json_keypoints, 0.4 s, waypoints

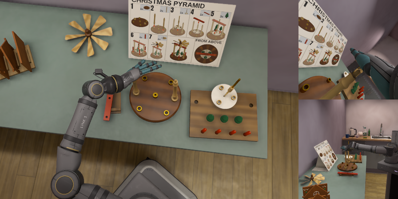R 394 -375 189, -19 -43 -88, -36 -80 47, 25, tips 47 87 63, 23 120 81, 4 129 86. Base. Camera 124 -114 1192, 18 -20 -96, -76 -65 -1
{"arm": {"points": [417.5, -322.9, 294.5, 402.6, -356.5, 178.1, 386.3, -392.6, 199.2], "thumb": [47.1, 87.1, 62.7], "index": [22.6, 120.2, 81.4], "middle": [3.6, 129.0, 85.8]}, "base": [0.0, 0.0, 0.000]}

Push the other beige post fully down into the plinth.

{"arm": {"points": [312.0, -384.7, 329.0, 305.4, -421.4, 212.8, 298.0, -460.0, 234.0], "thumb": [47.2, 86.7, 62.8], "index": [22.0, 119.9, 81.6], "middle": [3.5, 128.9, 85.9]}}
